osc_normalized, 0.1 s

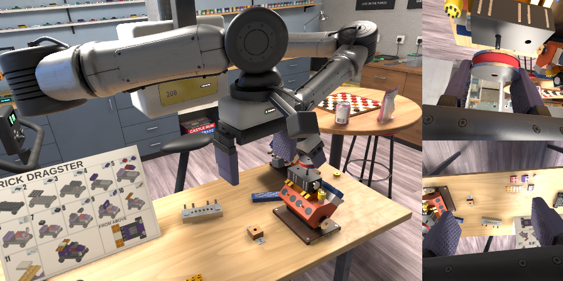R 603 -148 432, 0 0 -100, 0 -100 0, 94. L 413 206 231, 6 50 -86, -99 12 0, 53. Base. Camera 889 -380 645, -79 43 -43, 51 85 -8

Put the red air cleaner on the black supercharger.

[0.000, 0.000, 0.000, 0.000, 0.000, 0.000, -1.00, 0.000, 0.000, 0.000, 0.000, 0.000, 0.000, 0.08, 0.000, 0.000, 0.000]
